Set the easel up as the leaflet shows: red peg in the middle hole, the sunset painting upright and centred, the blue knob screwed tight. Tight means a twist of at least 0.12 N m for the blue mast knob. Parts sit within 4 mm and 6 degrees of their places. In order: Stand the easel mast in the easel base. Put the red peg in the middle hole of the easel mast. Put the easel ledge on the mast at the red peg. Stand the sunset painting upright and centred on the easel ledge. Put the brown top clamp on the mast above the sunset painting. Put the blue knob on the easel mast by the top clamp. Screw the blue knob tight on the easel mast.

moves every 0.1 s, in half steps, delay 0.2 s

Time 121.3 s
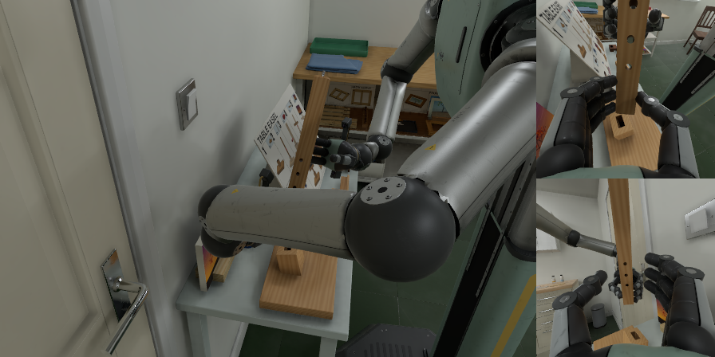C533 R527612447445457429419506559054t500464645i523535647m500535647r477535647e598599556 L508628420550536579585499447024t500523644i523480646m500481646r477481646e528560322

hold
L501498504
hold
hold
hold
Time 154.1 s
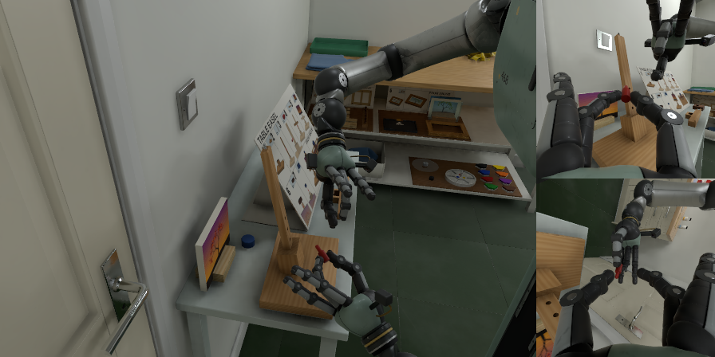C533 R532619413506564424524425439035t500473645i523601630m500526647r477602630e579576523 L521639391442473577577514562009t500515644i523416643m500488646r477418644e582602289

R449512576530484512500t500495500m500505500 L484504555463472475500
R438534568524486519500t500493500m500507500 L507502570470462477500
R438548557519490523500t500490500m500510500 L523502575478454480500
R441548549513492523500t500488500m500511500 L529500572483448483500e556590616
R459536534509494518500t500488500m500512500 L531500567486446486500
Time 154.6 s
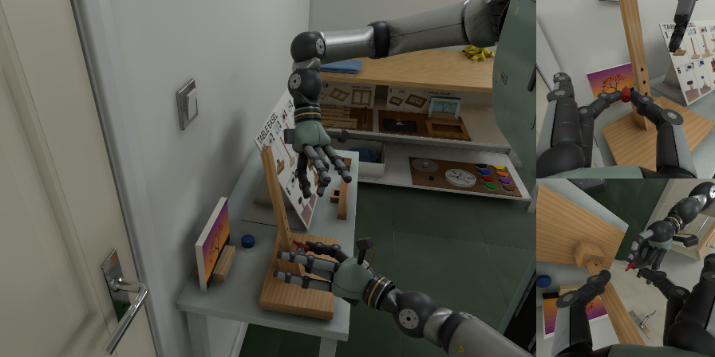C533 R518625430505580440539443427049t500466645i523602629m500533647r477602629e570566522 L518641405421505561560520577009t500515644i523416643m500488646r477418644e584607294

R476522522507496512500t500487500m500512500 L531500565487448488500
R488510509t500487500m500512500 L512504555488458490500e573552657
Rt500489500m500510500 L493506545490468491500e559528632
L483506523496482495500e535510579
R501498497 L484504508499492498500e518502536
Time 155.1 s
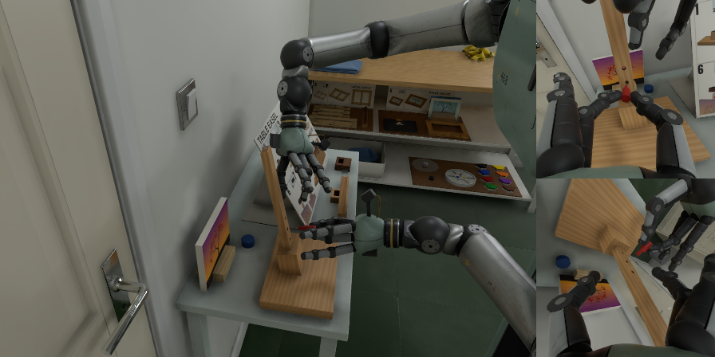C533 R512631436500583444547450427082t500449645i523602629m500550647r477602629e570566521 L522642421405519523528525593009t500515644i523416643m500488646r477418644e602623332

L490502497
hold
hold
hold
hold
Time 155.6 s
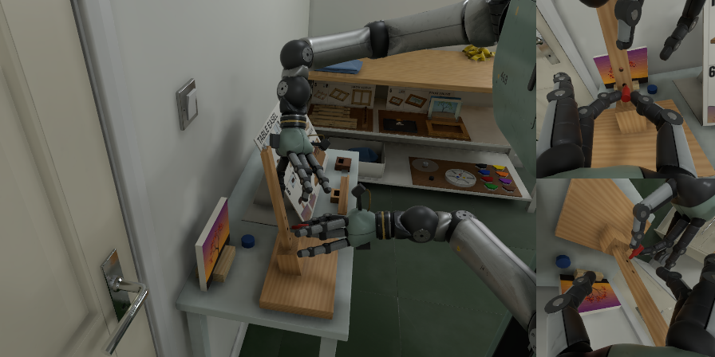C533 R512631436500583444547451427089t500446645i523602629m500552647r477602629e570566521 L520643422404520520525525594009t500515644i523416643m500488646r477418644e604624336

hold
R500498496
R500498494 L500498496
hold
hold
hold
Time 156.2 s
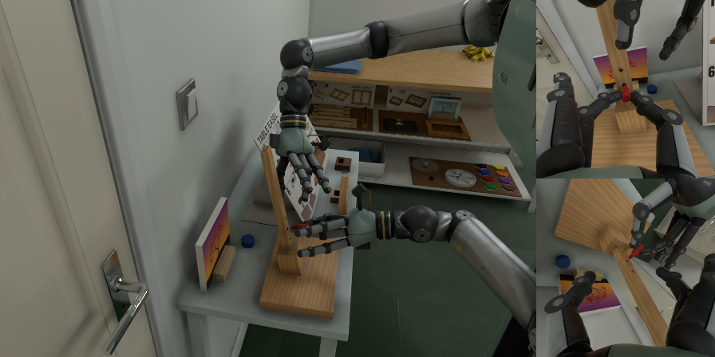C533 R511631436500583444547451427089t500446645i523602629m500552647r477602629e569566521 L520643422404520520525525594009t500515644i523416643m500488646r477418644e604624336

L497500499499498498500
L496502500499496498500
L494500500499494498500
L493500498499494496500e513502519
Le513500512
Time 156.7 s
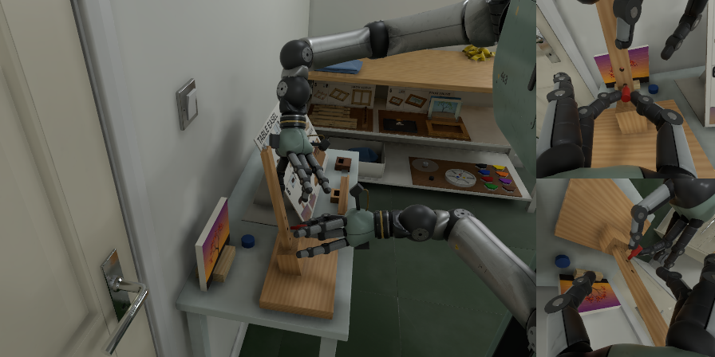C533 R511631436500583444547451427089t500446645i523602629m500552647r477602629e569566521 L518643422404522517522525594009t500515644i523416643m500488646r477418644e604624338

hold
hold
hold
hold
L499500498501500502500
L499500496
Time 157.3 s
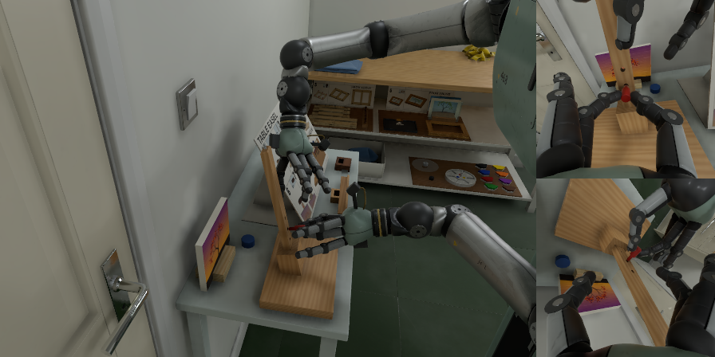C533 R511631436500583444547451427089t500446645i523602629m500552647r477602629e570566521 L518644422404523516522526594009t500515644i523416643m500488646r477418644e606624340

L497500497
L495498498
L494500500
L494500500
L494500500
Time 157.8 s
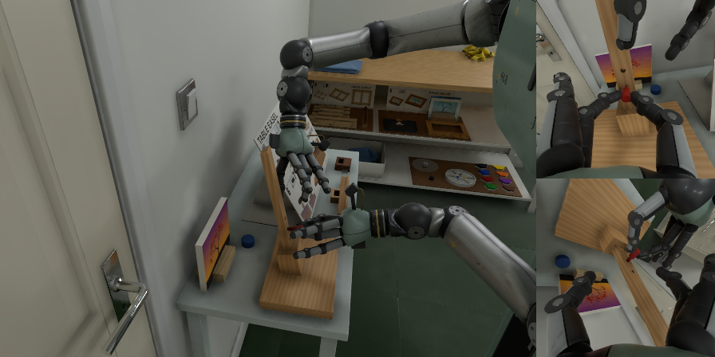C533 R511631436500583444547451427089t500446645i523602629m500552647r477602629e570566521 L516644422404522516521526594009t500515644i523416643m500488646r477418644e605624340

L496500500
L495500498
L493500498
L494500500
L496500500
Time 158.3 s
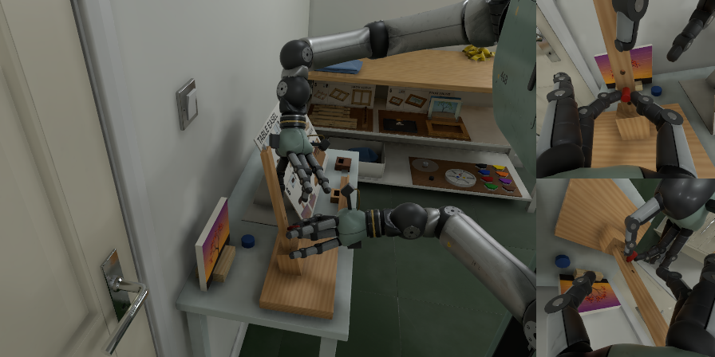C533 R511631436500583444547451427089t500446645i523602629m500552647r477602629e570566521 L514644422404522516521526594009t500515644i523416643m500488646r477418644e604624341

hold
hold
hold
Lt500496499i500497499m500506498
L499498498498500501500t500499500i500499500m500501500
Lt500501500m500499500
